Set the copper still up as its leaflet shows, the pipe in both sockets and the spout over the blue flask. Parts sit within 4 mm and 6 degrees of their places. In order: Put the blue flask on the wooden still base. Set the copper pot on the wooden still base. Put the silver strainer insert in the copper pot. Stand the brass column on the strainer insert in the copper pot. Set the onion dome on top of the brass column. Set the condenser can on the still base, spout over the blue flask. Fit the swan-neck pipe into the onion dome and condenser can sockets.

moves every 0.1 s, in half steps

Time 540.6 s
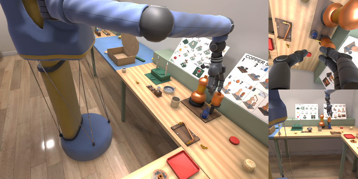C536 R622632433519597483578496563037t500470676i515530678m485529678e515531391

R416548416516534510500t500510497i500491498m500492498
R422566425516534510500t500503500i500496500m500496500
R427578432516534510500t500505499i500496499m500496499e464462453
R433586435516534510500t500497502i500502501m500502501e472450466
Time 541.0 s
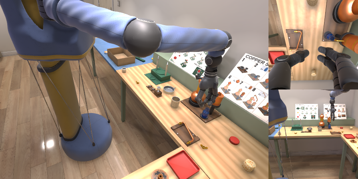C536 R606645418510599490590495542027t500475675i515525677m485525677e504535376

R433592434515534508500i500501501m500501501e468490461
R433602434515530508500
R445594446513524506500
R457588458509520505500
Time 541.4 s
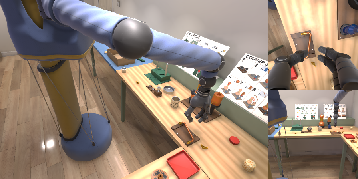C536 R593665405503600499598497521030t500473677i515526678m485526678e496538368

R475566480505512503500
R491542497502506502500
R499516504
hold
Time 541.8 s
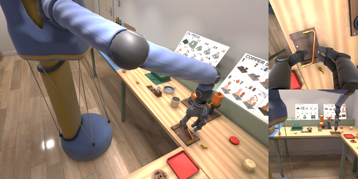C536 R590676402501600501599499515030t500473677i515526678m485526678e494544367

R498494502
hold
R498498500t500501500i500499500m500499500
R498502502t500506498i500495499m500495499
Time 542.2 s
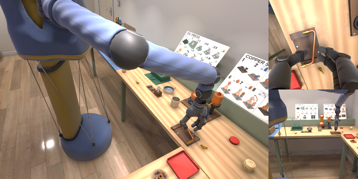C536 R590676402502600501599498515030t500473677i515526678m485526678e494544367

R498506502t500501500i500499500m500499500
R498506502500500498500t500508498i500494499m500494499e505504505
R498506502t500498501i500501500m500501500
R498506500
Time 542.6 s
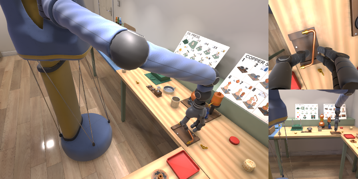C536 R590678402502600501599498515020t500479675i515521678m485522677e494544367

R498506500t500496501
R500506502
R500506502
R498508502
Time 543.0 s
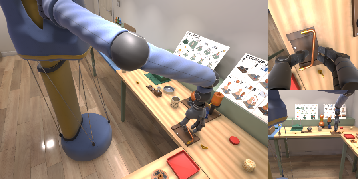C536 R590680402502600501599497515027t500475676i515524678m485524678e495546368

R498508500
R498506500
R498506500
R496506503
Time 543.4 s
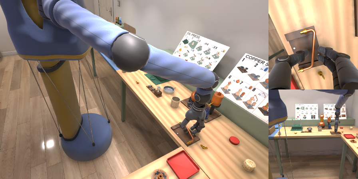C536 R590682402502600501599497515027t500475676i515524678m485524678e495547368

R496508503
R498506502
R498504502
R498496502
